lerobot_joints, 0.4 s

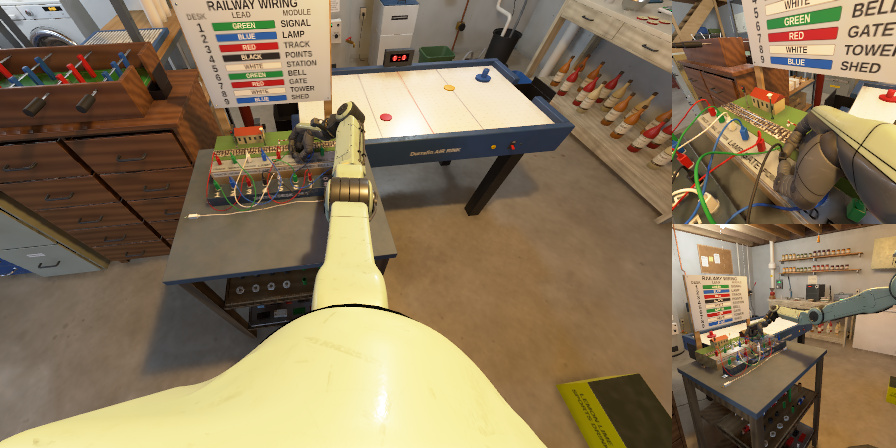R joints -9 62 32 49 -77 -23, 785 312 70, -39 47 -79, 76 65 1, 0, tips 21 43 129, 24 68 132, 8 54 75, -14 52 67. Torso joints 548. Base. Camera 102 15 668, 57 12 -81, 20 -98 0
{"j1.pos": -9.0, "j2.pos": 61.8, "j3.pos": 31.8, "j4.pos": 48.9, "j5.pos": -77.0, "j6.pos": -23.2, "grip.pos": 0, "thumb_x.pos": 20.8, "thumb_y.pos": 42.7, "thumb_z.pos": 129.0, "index_x.pos": 24.4, "index_y.pos": 68.0, "index_z.pos": 132.0, "middle_x.pos": 7.9, "middle_y.pos": 54.3, "middle_z.pos": 75.1, "ring_x.pos": -13.8, "ring_y.pos": 51.9, "ring_z.pos": 66.8, "t1.pos": 548.0, "forward.pos": 0.0, "left.pos": 0.0, "turn_left.pos": 0.0}

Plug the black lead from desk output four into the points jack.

{"j1.pos": -9.1, "j2.pos": 61.6, "j3.pos": 31.3, "j4.pos": 48.9, "j5.pos": -76.4, "j6.pos": -23.6, "grip.pos": 3, "thumb_x.pos": 22.5, "thumb_y.pos": 36.8, "thumb_z.pos": 129.7, "index_x.pos": 24.7, "index_y.pos": 75.9, "index_z.pos": 130.7, "middle_x.pos": 7.9, "middle_y.pos": 51.9, "middle_z.pos": 86.7, "ring_x.pos": -13.8, "ring_y.pos": 49.0, "ring_z.pos": 74.7, "t1.pos": 548.0, "forward.pos": -0.2, "left.pos": 0.0, "turn_left.pos": 0.0}
